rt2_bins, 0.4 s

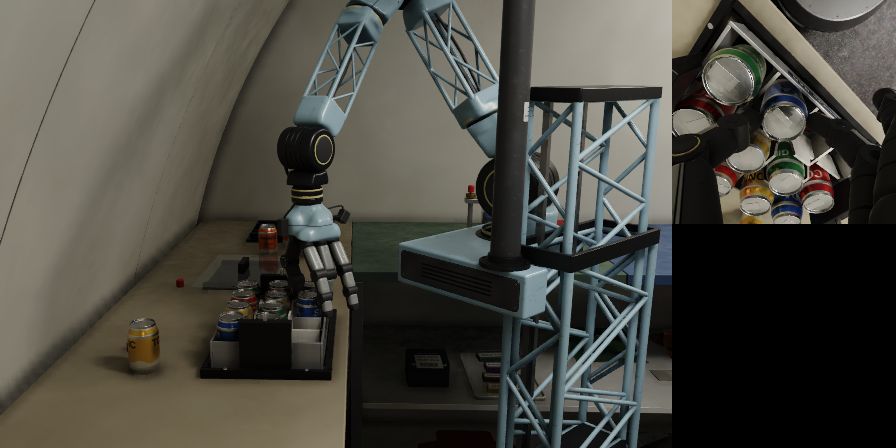R 245 401 946, -2 0 -100, -100 4 2, 45, tips 0 -35 176, 30 95 177, 0 33 178, -30 94 176. Base. Camera -754 1198 1362, 74 -64 -22, -65 -76 0

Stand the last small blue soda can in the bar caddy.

0 128 128 137 128 128 128 167 128 125 128 128 140 121 128 131 128 128 140 122 128 128 128
